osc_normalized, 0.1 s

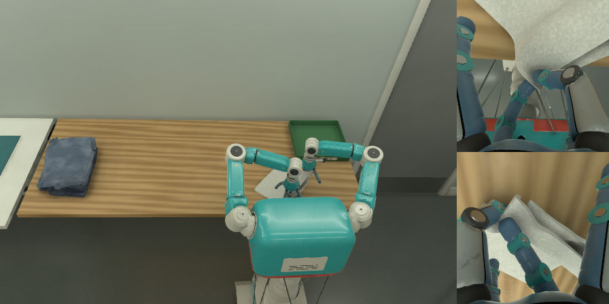R 435 -137 114, -3 -3 -100, -74 68 0, 0, tips 0 -31 122, 84 0 118, 0 -31 103, -75 0 122. L 302 -18 115, 0 -1 -100, 74 -67 1, 0, tips 0 8 119, 76 0 122, 0 -5 118, -75 0 122. Base. Camera -883 439 1643, 70 -8 -71, -7 -100 4

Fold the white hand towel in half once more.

[0.029, 0.024, 0.030, -0.006, 0.007, 0.003, 1.00, 0.000, 0.000, 0.000, 0.000, 0.000, 0.000, 0.000, 0.000, 0.000, 0.000, 0.000, 0.000, 0.024, 0.028, 0.027, -0.012, 0.022, 0.000, 1.00, 0.000, 0.000, 0.000, 0.000, 0.000, 0.000, 0.000, 0.000, 0.000, 0.000, 0.000, 0.000, 0.000, 0.000, 0.000]
